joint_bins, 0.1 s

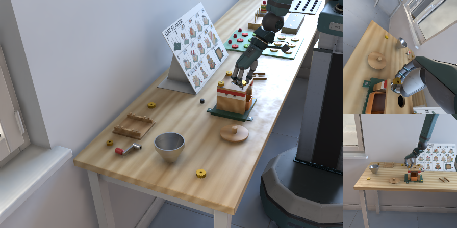R joints 37 37 128 -22 -12, 448 -280 147, -6 -12 -99, 89 -45 0, 17, tips 16 30 124, 21 63 126, 4 61 125. Torso joints 756. Base. Camera 1675 144 849, -72 -43 -54, -49 87 -5

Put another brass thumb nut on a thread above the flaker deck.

128 130 128 127 128 5 128 128 128 128 128 128 128 128 128 128 128 128 128
